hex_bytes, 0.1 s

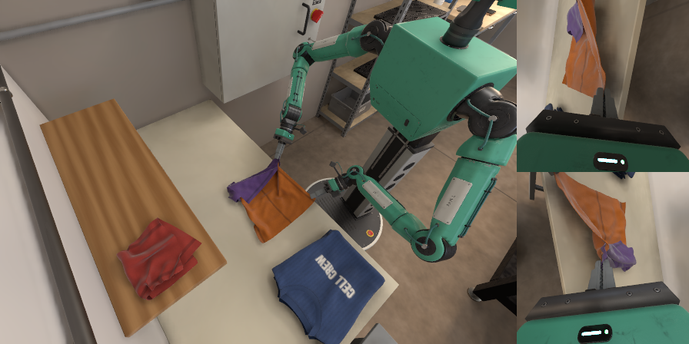R 136 878 723, -28 65 -71, -55 -71 -43, 3. L 302 955 560, -80 57 -19, 47 79 38, 2. Base. Camera 1776, 4 81 58, 100 -5 0

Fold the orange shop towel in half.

81F7CB7F8800800800FEC80987B7E38507EF822FFF800800800
